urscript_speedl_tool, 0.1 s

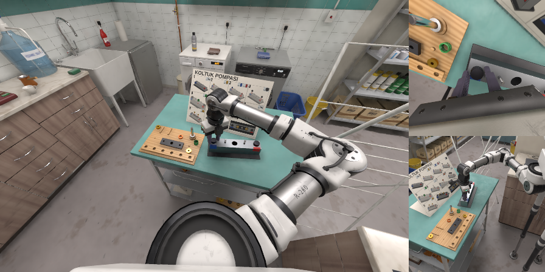R 45 504 421, 0 100 0, 90 0 44, 34. Camera 1461, 0 75 66, 100 0 0

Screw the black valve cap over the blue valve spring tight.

speedl(in_tool([0.000, 0.000, 0.000, 0.00, 0.00, -2.24]), a=5)
rq_move(175)
